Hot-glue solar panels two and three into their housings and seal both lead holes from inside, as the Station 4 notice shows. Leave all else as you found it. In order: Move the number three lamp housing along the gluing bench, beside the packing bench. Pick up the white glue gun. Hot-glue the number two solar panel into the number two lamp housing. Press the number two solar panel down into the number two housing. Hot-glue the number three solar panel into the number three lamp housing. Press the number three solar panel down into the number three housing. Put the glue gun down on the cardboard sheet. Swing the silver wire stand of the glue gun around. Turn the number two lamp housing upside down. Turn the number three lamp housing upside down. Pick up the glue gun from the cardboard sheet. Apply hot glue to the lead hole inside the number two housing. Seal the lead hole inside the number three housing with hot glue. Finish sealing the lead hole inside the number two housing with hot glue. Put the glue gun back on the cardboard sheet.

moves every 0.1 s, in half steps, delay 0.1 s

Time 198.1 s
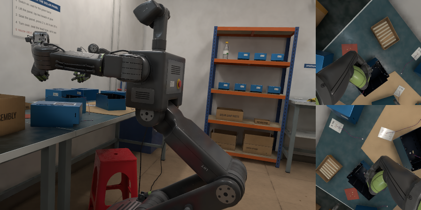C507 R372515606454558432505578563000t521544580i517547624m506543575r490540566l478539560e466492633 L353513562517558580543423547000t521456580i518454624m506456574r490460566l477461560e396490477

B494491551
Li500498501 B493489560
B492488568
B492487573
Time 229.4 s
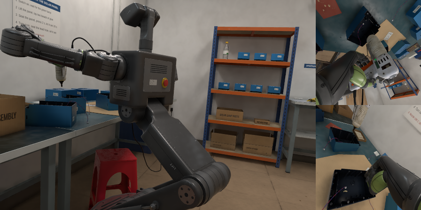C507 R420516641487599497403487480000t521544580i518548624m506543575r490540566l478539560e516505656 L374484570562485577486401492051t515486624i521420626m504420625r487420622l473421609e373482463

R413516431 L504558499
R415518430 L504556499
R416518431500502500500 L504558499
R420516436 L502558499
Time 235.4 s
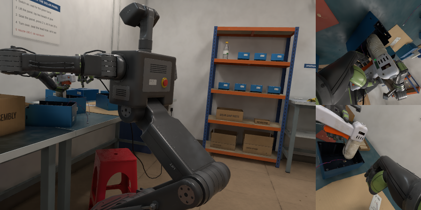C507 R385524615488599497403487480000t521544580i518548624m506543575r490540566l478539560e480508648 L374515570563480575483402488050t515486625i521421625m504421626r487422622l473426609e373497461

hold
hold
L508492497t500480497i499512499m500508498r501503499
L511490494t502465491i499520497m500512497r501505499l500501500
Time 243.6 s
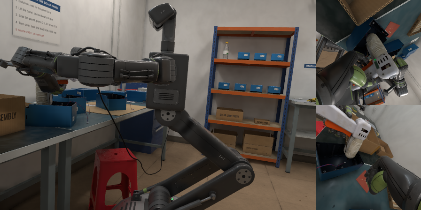C507 R377524536492599490436487424000t521544580i518548624m506543575r490540566l478539560e433507619 L397511494509480598493402481050t515486625i521421626m504422625r487423622l473428609e461499411

L504512504500500500500
L504508504
L504506504t498489499l499500500
hold
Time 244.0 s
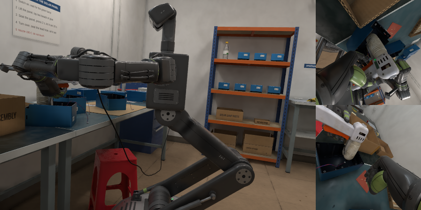C507 R377524536492599490436487424000t521544580i518548624m506543575r490540566l478539560e433507619 L397514495508480598493402481050t515486625i521421626m504422625r487423622l473428609e461500411

hold
hold
hold
hold
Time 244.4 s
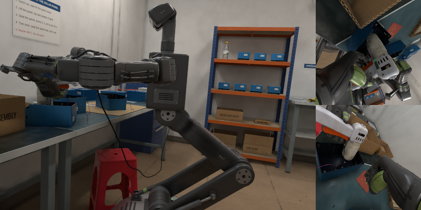C507 R377524536492599490436487424000t521544580i518548624m506543575r490540566l478539560e433507619 L397515495508480598493402481050t514486625i521421626m504422625r487423622l472428609e461500411

L502494502
hold
hold
hold
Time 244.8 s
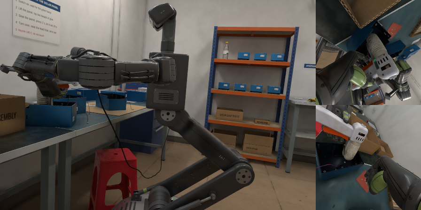C507 R377524536492599490436487424000t521544580i518548624m506543575r490540566l478539560e433507619 L397514495508480598493402481050t514486625i521421626m504422625r487423622l472428609e461500411

L508494502t500484498i500509499m500507498r501503499
L512490502t501471493i500516497m500511497r501505499l500501500
L512490502t503457486i500524495m500515496r501507498
L510492502t504455484i500527494m500516496
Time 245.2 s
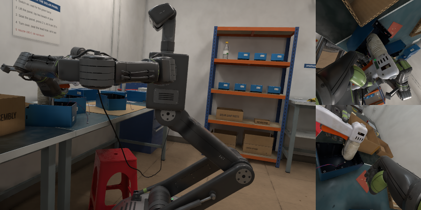C507 R377524536492599490436487424000t521544580i518548624m506543575r490540566l478539560e433507619 L398514495508480598493402481048t514485625i521421625m504422625r487423622l472428609e462500410

Lr501507499
Lt505461486i499529493m500516495r500506499
hold
hold
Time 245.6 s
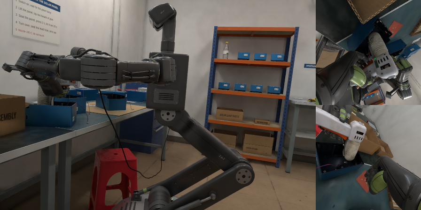C507 R377524536492599490436487424000t521544580i518548624m506543575r490540566l478539560e433507619 L399513495508480598493402481041t513479624i522421626m504424625r488427621l472429609e463500410

hold
Lt506464487i499524494m501513496
L500498502t505471491i500520496m501510497r500504499
L498498502t504479495i500516498m501508498r500503500
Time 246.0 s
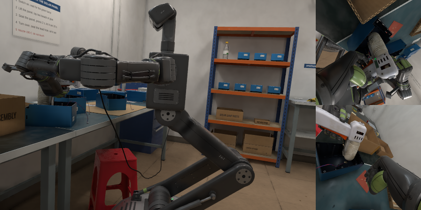C507 R377524536492599490436487424000t521544580i518548624m506543575r490540566l478539560e433507619 L399513495508480598493402481041t514480624i521422626m503425625r488428621l472429609e463500410

Lt501484497i500514498m500507498r500502500
L500496502t500486498i500512499m500507499r500501500
L500496502t498487498i500511499m500506499
L498496502t498487498i500510499r500502499
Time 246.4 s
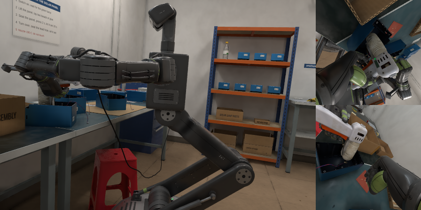C507 R377524536492599490436487424000t521544580i518548624m506543575r490540566l478539560e433507619 L399514495508480598493402481046t517484625i521421626m504423625r487426622l472429609e462500410

Lt498487498i500509499r501502499
L500496500t498488498r501502499
L500496500i500508499m500506498r501501500
L500496502t499488498r500501500
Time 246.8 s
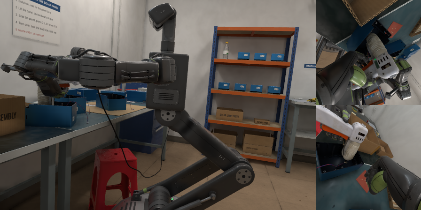C507 R377524536492599490436487424000t521544580i518548624m506543575r490540566l478539560e433507619 L398514495509480598493402481048t516485625i521421626m504423626r488424621l472429609e462500411

hold
Lt499489499
Ll500499500
hold
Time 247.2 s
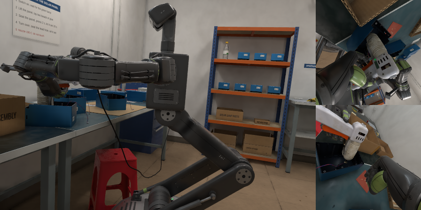C507 R377524536492599490436487424000t521544580i518548624m506543575r490540566l478539560e433507619 L398514495508480598493402481049t515486625i521421626m504422625r487423622l472429609e462500411

Lm500506499
hold
Ll500501500
hold
L506498502
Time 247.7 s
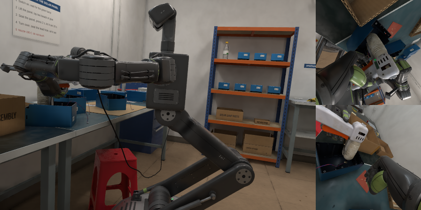C507 R377524536492599490436487424000t521544580i518548624m506543575r490540566l478539560e433507619 L398514495508480598493402481050t515486625i521421626m504422625r487423622l472428609e462500411

L510500504
L508500504
hold
hold
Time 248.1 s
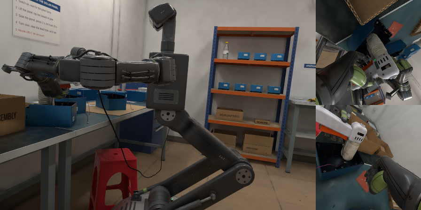C507 R377524536492599490436487424000t521544580i518548624m506543575r490540566l478539560e433507619 L399514496508480598493402481050t515486625i521421626m504422625r487423622l472429609e462500410

L508494502
L514490502t500478496i500513498m500509498r500503499
L512490502t502463490i499520496m501513497r500505499
L508492502t504453484i499526494m501516496r501506499
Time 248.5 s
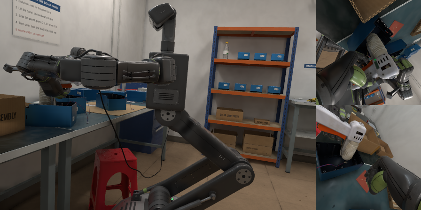C507 R377524536492599490436487424000t521544580i518548624m506543575r490540566l478539560e433507619 L400514496508480598493402481048t515485625i521421626m504422625r487423621l472429609e463500410

Lt504456484i499527493m501516495r501506499
Li499528493m500516495r500506499
L502496502i499529493m500516495
Lt505462485r500505499
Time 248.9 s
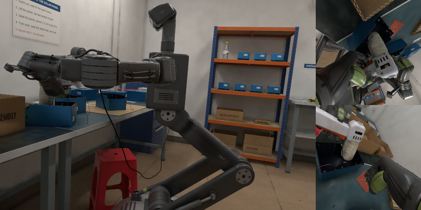C507 R377524536492599490436487424000t521544580i518548624m506543575r490540566l478539560e433507619 L401513496508480598493402481041t514479624i521421626m504424625r488427621l472429609e464500409

hold
hold
L498482500t504464487i500525494m501513496
L496464500t502472492i500521496m500511497r500503500
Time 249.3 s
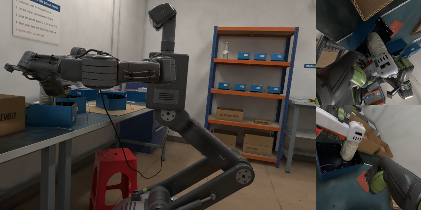C507 R377524536492599490436487424000t521544580i518548624m506543575r490540566l478539560e433507619 L401513496508481598493402481041t515479624i520421626m504424625r488428621l472429609e464500409

L494440502t501480495i501516497m500509497r500502500
L496426502t501485497i500514498m500508498
Re500500500 L496410502t500487497i500512498m500507498r500502500e488464508
L498402502t499486497i500511499r500502500
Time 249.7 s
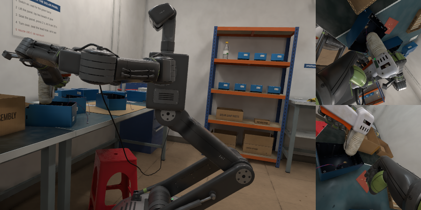C507 R377524536492599490436487424000t521544580i518548624m506543575r490540566l478539560e433507619 L399501495509481598493402481045t516483625i521421625m504424625r487426622l472429609e462497410

L498396502t498487498i500510499m500506498r500502500
L498400502t498487498i500509499
L500416504t499488498r500502499
L500436502i500508500m501506499
